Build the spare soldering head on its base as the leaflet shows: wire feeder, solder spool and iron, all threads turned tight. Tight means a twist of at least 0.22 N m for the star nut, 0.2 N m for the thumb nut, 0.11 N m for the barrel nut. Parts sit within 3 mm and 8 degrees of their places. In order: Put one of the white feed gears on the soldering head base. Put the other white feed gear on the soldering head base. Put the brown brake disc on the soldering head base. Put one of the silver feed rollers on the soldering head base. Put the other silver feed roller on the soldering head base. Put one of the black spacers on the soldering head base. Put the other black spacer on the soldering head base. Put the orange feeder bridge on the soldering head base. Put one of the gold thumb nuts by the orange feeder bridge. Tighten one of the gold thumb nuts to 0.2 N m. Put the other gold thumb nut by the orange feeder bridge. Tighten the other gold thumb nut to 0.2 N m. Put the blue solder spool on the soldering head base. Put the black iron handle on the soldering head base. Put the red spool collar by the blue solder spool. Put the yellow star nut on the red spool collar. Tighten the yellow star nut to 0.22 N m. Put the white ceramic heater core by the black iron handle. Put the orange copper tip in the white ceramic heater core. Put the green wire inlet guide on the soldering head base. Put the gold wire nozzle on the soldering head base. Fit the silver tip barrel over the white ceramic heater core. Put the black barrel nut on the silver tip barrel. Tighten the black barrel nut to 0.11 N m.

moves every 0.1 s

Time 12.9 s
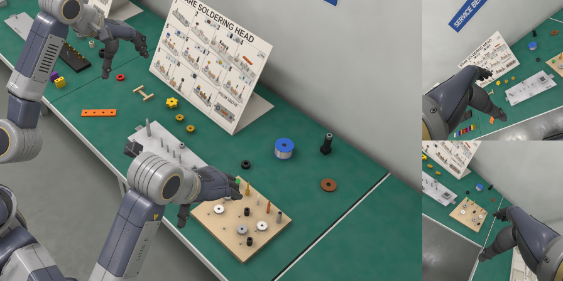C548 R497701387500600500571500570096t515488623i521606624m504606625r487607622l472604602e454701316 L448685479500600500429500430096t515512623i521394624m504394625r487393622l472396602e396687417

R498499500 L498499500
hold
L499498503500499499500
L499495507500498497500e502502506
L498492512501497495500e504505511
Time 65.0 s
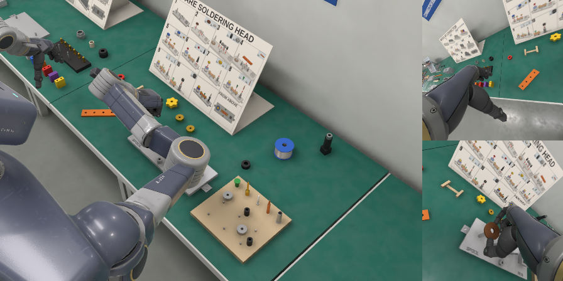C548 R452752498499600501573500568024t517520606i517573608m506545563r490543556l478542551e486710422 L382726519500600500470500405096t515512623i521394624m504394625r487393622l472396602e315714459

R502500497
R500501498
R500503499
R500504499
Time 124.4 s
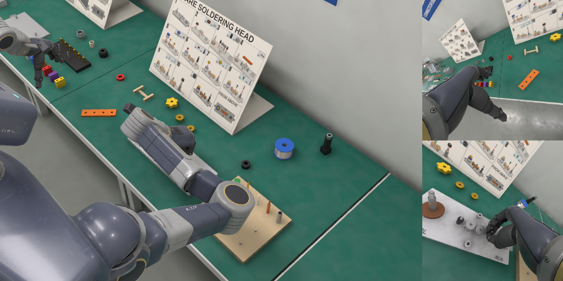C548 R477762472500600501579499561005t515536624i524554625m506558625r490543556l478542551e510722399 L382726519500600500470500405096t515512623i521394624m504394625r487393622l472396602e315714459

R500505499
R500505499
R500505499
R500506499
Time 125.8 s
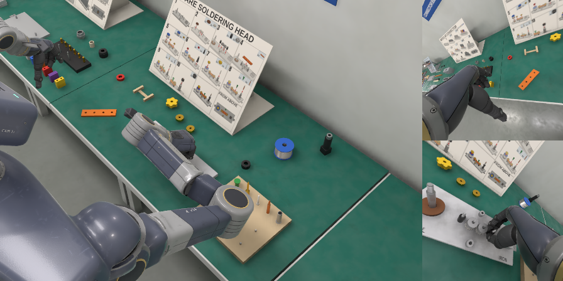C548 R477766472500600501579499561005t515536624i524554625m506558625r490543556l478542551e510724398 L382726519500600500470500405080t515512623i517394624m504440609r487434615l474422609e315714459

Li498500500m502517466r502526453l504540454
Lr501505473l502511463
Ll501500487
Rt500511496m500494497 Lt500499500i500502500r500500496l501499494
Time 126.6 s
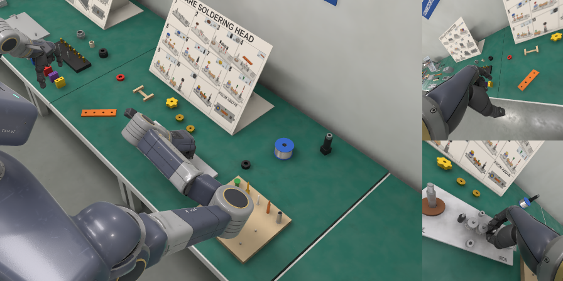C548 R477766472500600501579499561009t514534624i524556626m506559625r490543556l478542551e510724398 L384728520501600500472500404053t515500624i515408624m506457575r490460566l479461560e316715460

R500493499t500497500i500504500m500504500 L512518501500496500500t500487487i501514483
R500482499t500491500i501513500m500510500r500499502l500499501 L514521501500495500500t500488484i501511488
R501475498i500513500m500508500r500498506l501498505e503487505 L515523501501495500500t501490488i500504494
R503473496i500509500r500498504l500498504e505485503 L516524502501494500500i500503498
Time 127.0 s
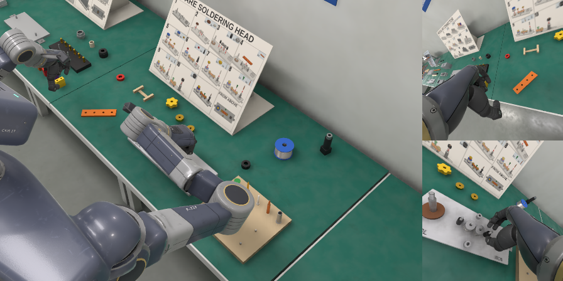C548 R477759472500600501579499562025t514527624i524566625m506568625r490542558l478541552e510721400 L390738521501600500479500402029t516485609i516424608m506457575r490460566l479461560e320720462

R512474489r500497504l501498504e510489494 L517524502500494500500i500502499
R523477481500499500500t501499500r500498504l500499505e517492482 L516524501500495501500t500499499i500501500
R532480473e522495471 L516524501500495500500t500496499i500503500m500500498r500500499l500500499
R538481468499499500500e524496462 L517523502501494500500t500499499i500501500m500500499r500500499l500500499
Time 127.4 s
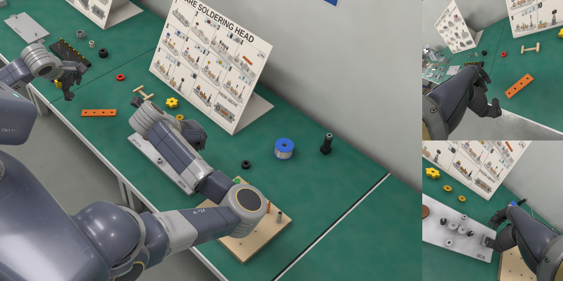C548 R486749465500600502578499562030t515524624i524569625m506569625r490539564l478539558e518717392 L397749523500600500487500401025t516481607i516425608m506457574r490460566l479461560e326724464

R541482465499498500500r500500502e523496456 L517524502501494500500t500497499i500503499m500500499
R544483463e521497450 L516524501500494500500t500501500i500499500m500500501r500500501l500500501
R546484462500499500500r500501501e517498446 L514524501500495500500i500499500r500500501
R546483462499498500500r500501501e512498445 L513522502501496500500
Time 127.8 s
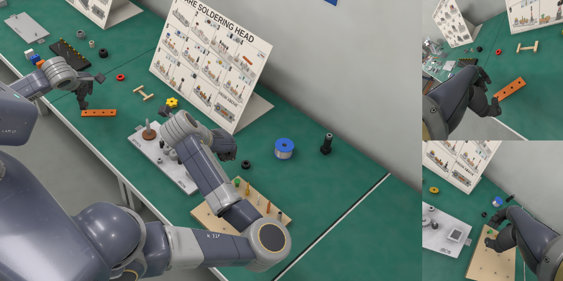C548 R506741449500600501577499564030t515524624i524569625m506569625r490539565l478539559e527716370 L404760524500600500496500400023t516480606i516426607m506457574r490460566l478461560e333729466

R546483462e507497446 L511520501500496500500
R546483462500499500500e502498448 L509517501500496500500
R545483462500498500500e497499451 L506514500
R545483462e494499455 L503510500
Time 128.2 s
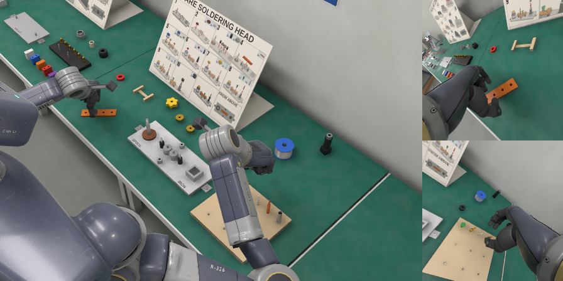C548 R527734432500600501575500566030t515524624i524569625m506569625r490540566l478539559e529715346 L408768525500600500501500400024t516481606i516426607m506457574r490460566l478461560e337732466

R545484462499499500500e493498461 L500505500
R543484463499498500500e492497466
R536486470e493497475 L499500499
R526490478e495497484
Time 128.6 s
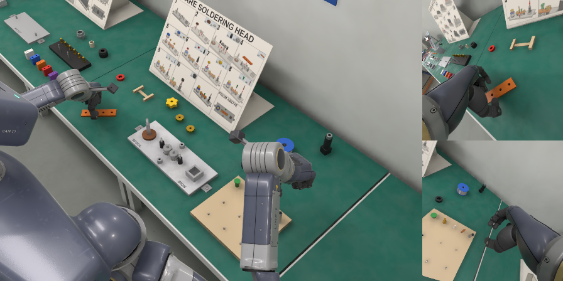C548 R546727417500600500573500568030t515524624i524569625m506569625r490540566l478539559e525714331 L409770525500600500501500400024t516481606i516426607m506457574r490460566l478461560e337733466

R514495487500500500500
R505498495
R500499499
hold
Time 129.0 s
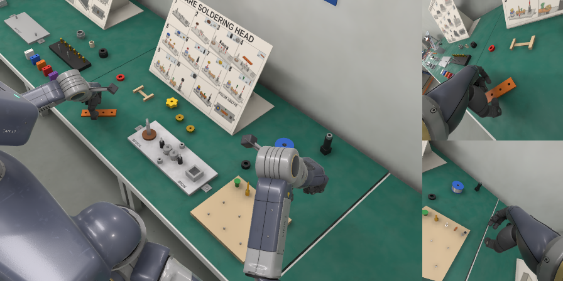C548 R550726414500600500573500568030t515524624i524569625m506569625r490540566l478539559e524714328 L409770525500600500501500400024t516481606i516426607m506457574r490460566l478461560e337733466

hold
hold
hold
L499502500500499500500
L499504500
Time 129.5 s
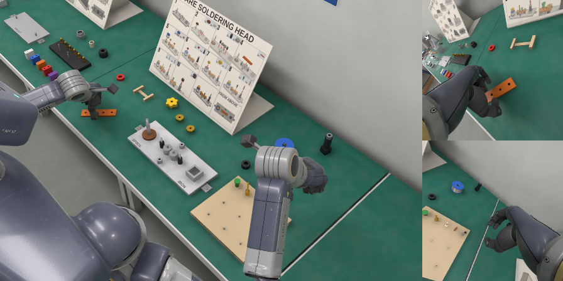C548 R550726414500600500573500568030t515524624i524569625m506569625r490540566l478539559e525714328 L408771525500600500502500400024t516481606i516426607m506457574r490460566l478461560e337733466

L500505499
L500505499
L499505499
L499505500
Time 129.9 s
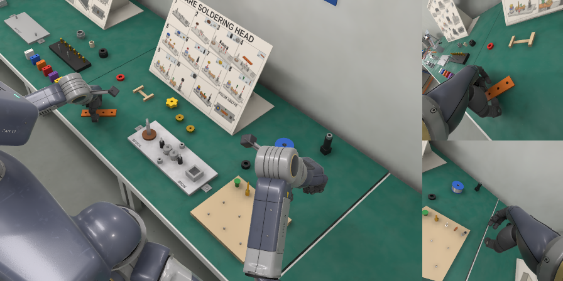C548 R550726414500600500573500568030t515524624i524569625m506569625r490540566l478539559e525714328 L409773525500600500502500400024t516481606i516426607m506457574r490460566l478461560e338734465

L499505500
L500504499
L499504499e500499502
L499504499
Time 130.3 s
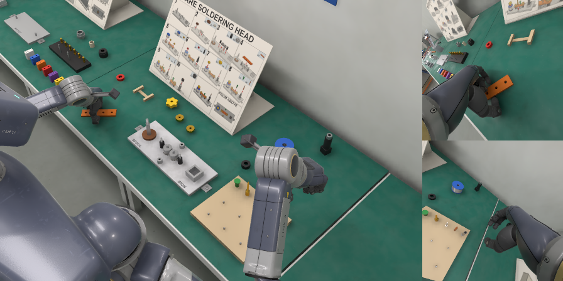C548 R550726414500600500573500568030t515524624i524569625m506569625r490540566l478539559e525714328 L409775525500600500502500400024t516481606i517426607m506457574r490460566l478461560e338734465

L499503500
L499500500
Lt500499500
Li499500501
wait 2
L499500499
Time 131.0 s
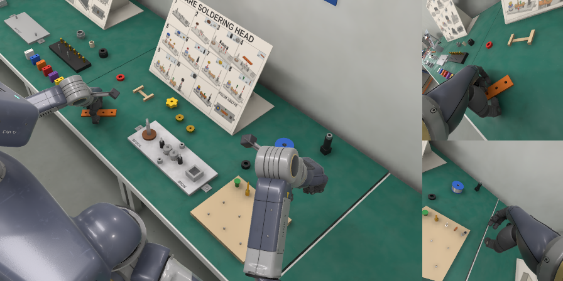C548 R550726414500600500573500568030t515524624i524569625m506569625r490540566l478539559e525714328 L409775525500600500502500400023t516480606i516427607m506457574r490460566l478461560e337734465

Lt500496500i500504501
Lt501496500
Lt501495500i501505500
Li501505500
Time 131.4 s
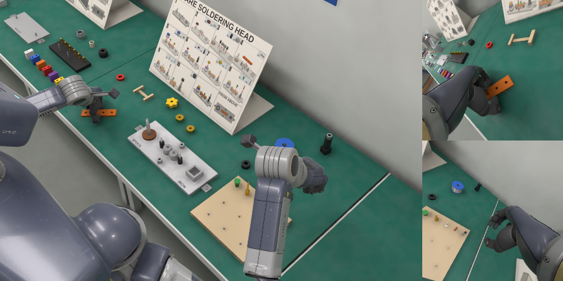C548 R550726414500600500573500568030t515524624i524569625m506569625r490540566l478539559e525714328 L408775525500600500502500400017t517476606i517430608m506457574r490460566l478461560e337734465

Li500505500
Li500505500
Lt500498500i500505500
Li500501500
Lt500499499i500502499m500500499r500500499l501500499
Lt500497499i501504498m500500497r500500497l501500497
Lt500496498i501506497
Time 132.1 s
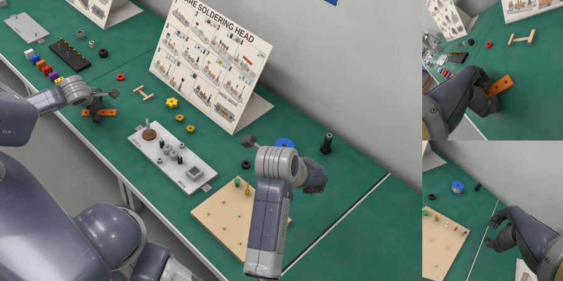C548 R550726414500600500573500568030t515524624i524569625m506569625r490540566l478539559e525714328 L408775525500600500502500400013t517474606i517434607m506457573r490460565l479461559e337734465

Li501505498m500500497r500500497
Lt500495498i501507498m500500497r500500497l501500497
Lm500500497
L500501500m500500497r500500497
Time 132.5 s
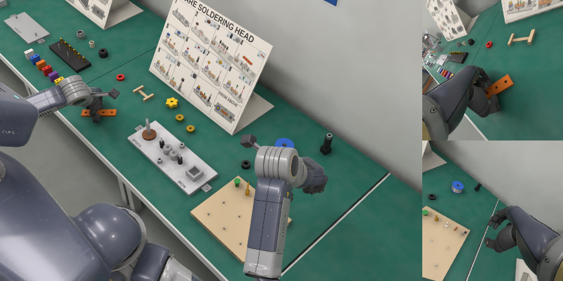C548 R550726414500600500573500568030t515524624i524569625m506569625r490540566l478539559e525714328 L409775525500600500502500400012t517473606i517434607m506457569r490460561l479461555e337734465

Lm500500497r500500497l500500498
hold
Lm500500497r500499497l500499498
hold
hold
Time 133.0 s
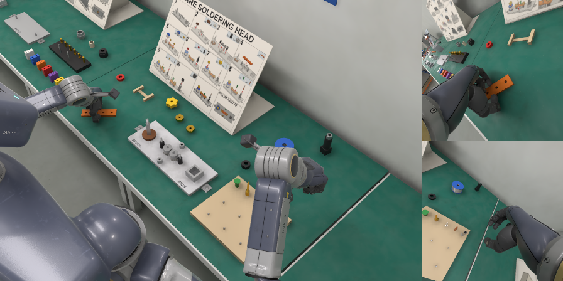C548 R550726414500600500573500568030t515524624i524569625m506569625r490540566l478539559e525714328 L409775525500600500502500400012t517473606i517434607m506457565r490460558l479460553e337734465

L500497499t501495498m500499498r500499499l500499499
L500493499
L502488498500501500500
L505485495500502500500t500495498m500499499r499499499l500499499
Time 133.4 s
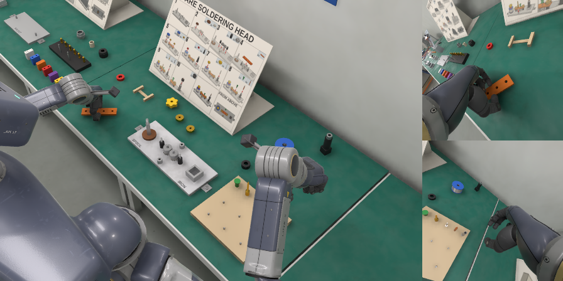C548 R550726414500600500573500568030t515524624i524569625m506569625r490540566l478539559e525714328 L409772524500600500501500400013t518473607i517434608m506456563r490459557l478459552e338733466

L511482490500505500500
L518479485500508500500
L527476479500511500500e511488513
L533475474500513500500e515486515
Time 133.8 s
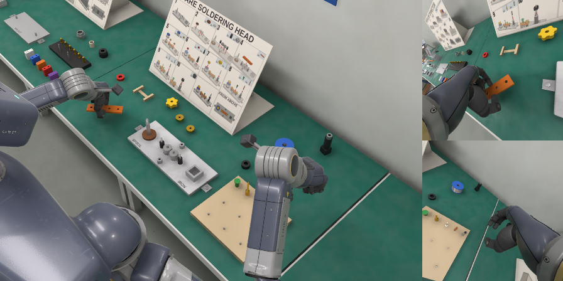C548 R550726414500600500573500568030t515524624i524569625m506569625r490540566l478539559e525714328 L418763518500600500490500401013t518473607i517434608m506455563r490458556l478458551e341730470

L538473470500515500500e521487516
L542471467500517500500e526486517
L544471466500518500500e530484517
L544471466500518500500e533483515
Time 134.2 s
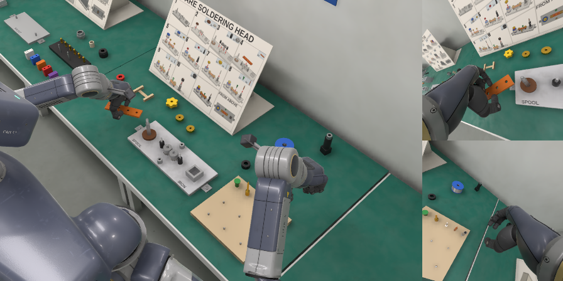C548 R550726414500600500573500568030t515524624i524569625m506569625r490540566l478539559e525714328 L436751504500600500465500406013t518473607i517435608m506455563r490458556l478458551e352723477

L543471465499518500500e536483513
L543473465499518500500e538482511
L544479466500517499500e538485507
L542488467500517499500e535489503
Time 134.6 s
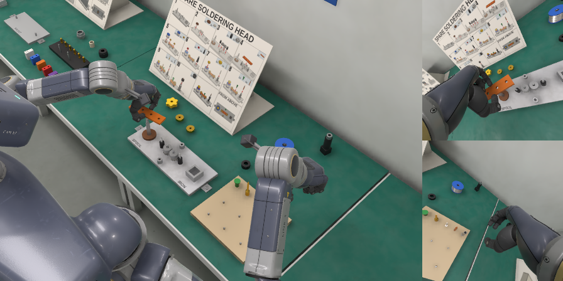C548 R550726414500600500573500568030t515524624i524569625m506569625r490540566l478539559e525714328 L457740489499600500441500419013t518473607i517434608m506455563r490458556l478458551e368716482

L534507473500514500500
L525526480500510499500
L515536488499507499500
R498499500 L506537494
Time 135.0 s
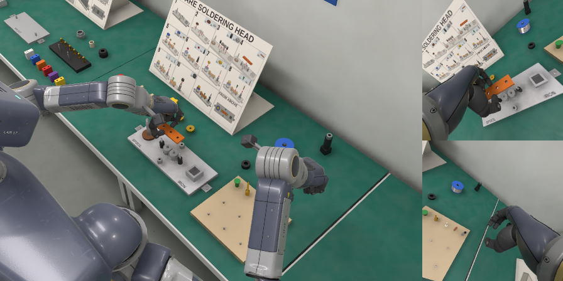C548 R550726414500600500573500568030t515524624i524569625m506569625r490540566l478539559e525714328 L469749480499600500428499431013t518473607i517434608m506455563r490458556l478458551e377719481

L501533497500501499500e495516494
L500527499
L499515499
hold
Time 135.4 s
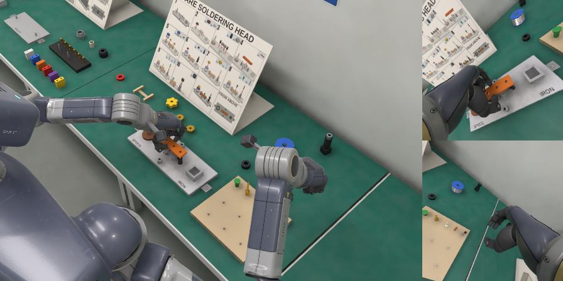C548 R550726414500600500573500568030t515524624i524569625m506569625r490540566l478539559e525714328 L470760479500600499427499431013t518473607i517434608m506455563r490458556l478458551e375725478

hold
hold
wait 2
L498499501
hold
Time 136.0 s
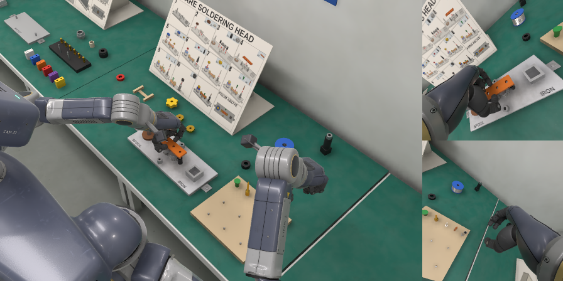C548 R550726414500600500573500568030t515524624i524569625m506569625r490540566l478539559e525714328 L470760479500600500427500431013t518473607i517434608m506455563r490458556l478458551e375725478

hold
hold
L499499500500501499500
L498499501499502499500
L498499501499502499500
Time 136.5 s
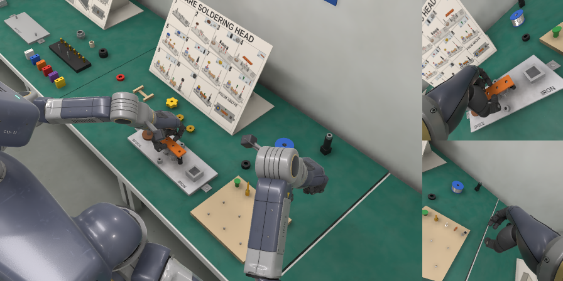C548 R550726414500600500573500568030t515524624i524569625m506569625r490540566l478539559e525714328 L470760480501600499426500433013t518473607i517434608m506455563r490458556l478458551e374725478

L499501501499501499500
L499503500
L498504499t499494497r500499499
L498504499
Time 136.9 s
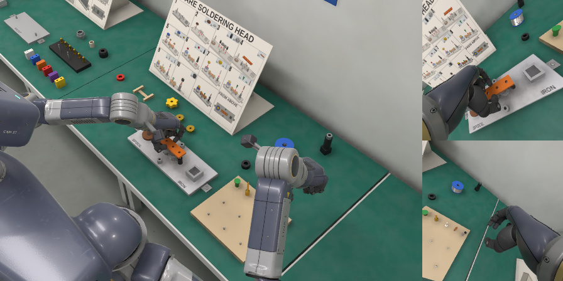C548 R550726414500600500573500568030t515524624i524569625m506569625r490540566l478539559e525714328 L470762480501600498426500433013t518473607i517434608m506455563r490458556l478458551e373726478

L499504500
L499505500
L499505500
L499505500
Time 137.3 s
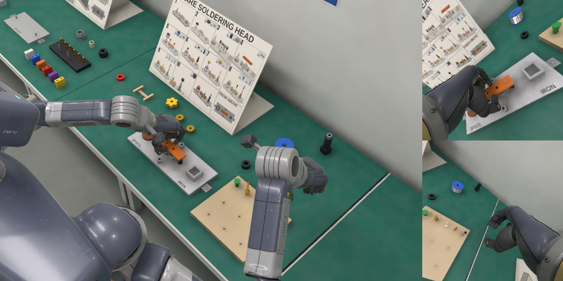C548 R550726414500600500573500568030t515524624i524569625m506569625r490540566l478539559e525714328 L470764480501600498426500433013t517473607i517434608m506455563r490457556l478458551e373728477

L499505500
L498505500
L498505500
L499503500
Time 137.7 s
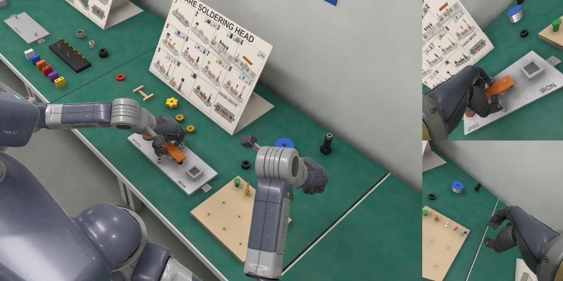C548 R550726414500600500573500568030t515524624i524569625m506569625r490540566l478539559e525714328 L470766480501600498426500433013t517473606i517434608m506455563r490457556l478458551e372729477

L499499500
hold
hold
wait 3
Lt500497498i501505498
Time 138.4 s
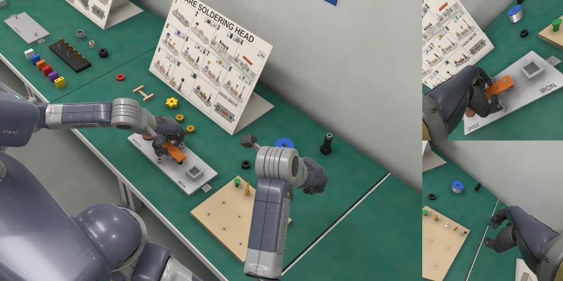C548 R550726414500600500573500568030t515524624i524569625m506569625r490540566l478539559e525714328 L470766480501600498426500433013t517473606i517434608m506455563r490457556l478458551e372729477

Lt500499500i500501500
Lt500501500i500499500
Lt500503500i500497500
Lt499505501i499496500
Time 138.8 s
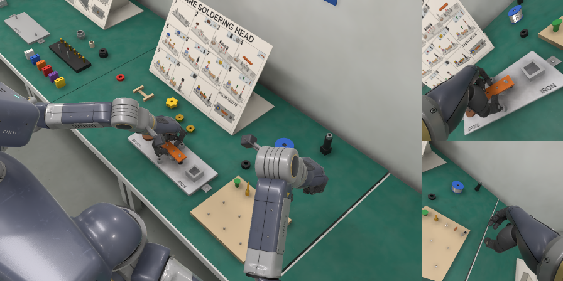C548 R550726414500600500573500568030t515524624i524569625m506569625r490540566l478539559e525714328 L470766480501600498426500433016t518475607i517432608m506455563r490457556l478458551e372729477

Lt499504500i499496500
Lm500501504r500501504l500501503
Lm500502507
Lm500501508r500502507l501502506
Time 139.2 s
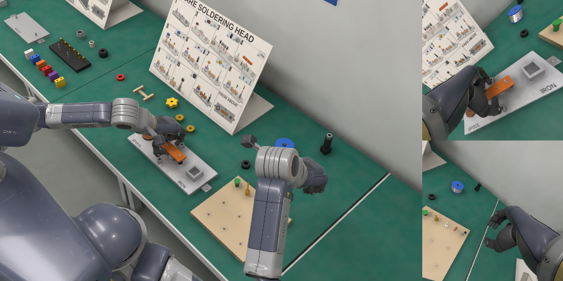C548 R550726414500600500573500568030t515524624i524569625m506569625r490540566l478539559e525714328 L470766480501600498426500433020t517478607i517429608m506456568r490458559l478459554e372729477

L498500500500499500500m500500507r500501504l500501503
L498497500m500500505l500500503
L499490500r500500502l500500502
L499485500r500501503
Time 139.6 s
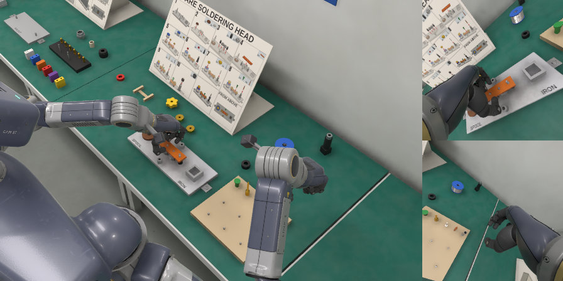C548 R550726414500600500573500568030t515524624i524569625m506569625r490540566l478539559e525714328 L470763480501600498426500432020t517478607i517429608m506457574r490459563l478460558e373728477

L499483499500501500500r500500502
L499485499r500500502l501500501
hold
L499498499
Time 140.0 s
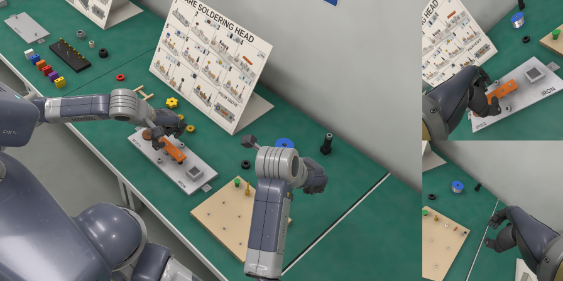C548 R550726414500600500573500568030t515524624i524569625m506569625r490540566l478539559e525714328 L470758480501600498426499433020t517478607i517429608m506457574r490460566l479460559e374726478

Ll500501501
hold
Li500499500
Lt501503505i500495507m500500507
Lt502513514i501483515m499494526
Lt501524517i504473516m499469546
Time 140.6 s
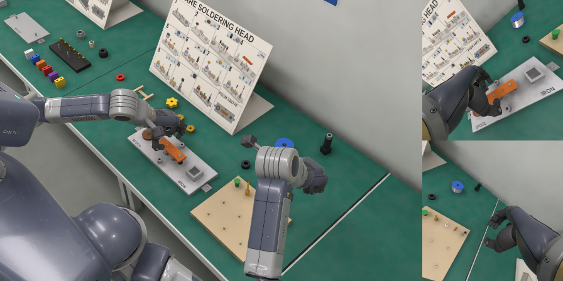C548 R550726414500600500573500568030t515524624i524569625m506569625r490540566l478539559e525714328 L470758480501600498426499433034t518485616i517417620m505456590r490460566l478461560e374726478

Lt499529511i504475509m500444543
Lt500522503i504484501m502448525
Lt498511499i504493499m500468506
Lt498505499m501484499
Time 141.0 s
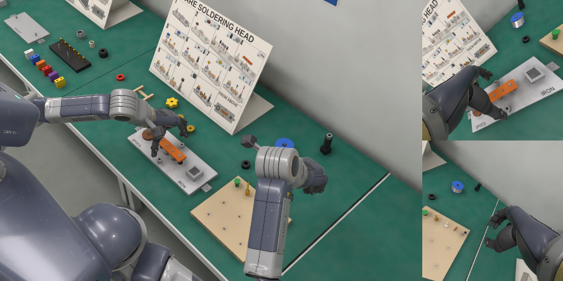C548 R550726414500600500573500568030t515524624i524569625m506569625r490540566l478539559e525714328 L470758480501600498426499433096t517511623i522395625m506400626r490460566l478461560e374726478

Lm500492500
Lt499501500m500495500
hold
L499498500t500494501i500509501m500506500
L499494500t500488501i500515501m500512500
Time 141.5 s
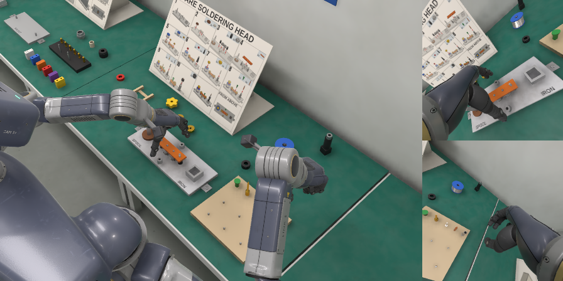C548 R550726414500600500573500568030t515524624i524569625m506569625r490540566l478539559e525714328 L470758480501600498426499433096t515512623i524396625m506395625r490460566l478461560e374726478

L499489501t500487501i500514501m500512500
L499485505t500488501i500512500m500512500
L500484511i500512500m500512500e501489505
L501488519t500496499i500511500m500512500e500489505
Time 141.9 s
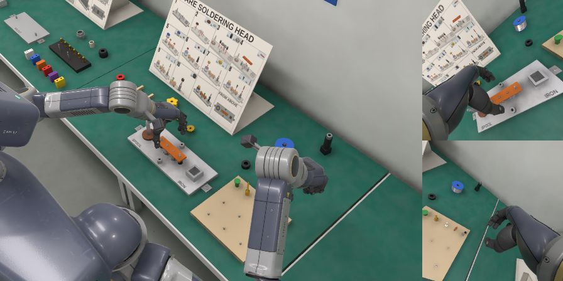C548 R550726414500600500573500568030t515524624i524569625m506569625r490540566l478539559e525714328 L470753482501600498426499433069t515497625i524414626m506411625r490460566l478461560e375722480

L502494526501499500500t500491499i500512500m500512500e500492503
L503501529t500490500i500511500m500512500e500496501
L503506530t500490500i500505500m500511500e500499500
L502509530t500489500i500504500m500505500e501501500
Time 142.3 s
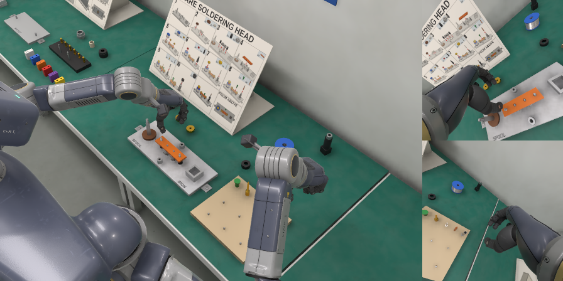C548 R550726414500600500573500568030t515524624i524569625m506569625r490540566l478539559e525714328 L472753495501600499426500433045t515487625i524427626m506426626r490460566l478461560e375720480

L502510529t500490500m500503500e502501500
L502509528501499500500t500498499i500504499m500503499e504500500
L502509527t500500499i500501500m500501500e505500499
L502510525t500498500i500501500m500501500e505500499
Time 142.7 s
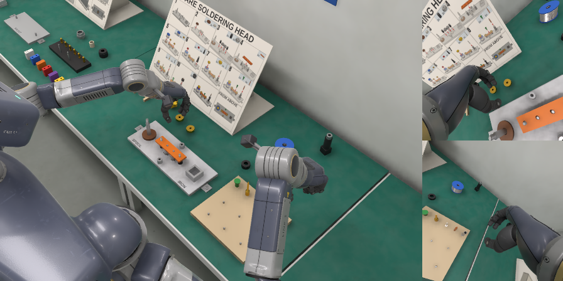C548 R550726414500600500573500568030t515524624i524569625m506569625r490540566l478539559e525714328 L473757508500600499427500432035t515481624i524430625m506430625r490460566l478461560e376720480

L502511523t500492500i500502500m500502500r500500499l501500499e506500499
L502510519t500500501i500499500m501500500
L501509515t500499500i500499500m500499500r500500501l501500500
L500509510r500500501l500500501
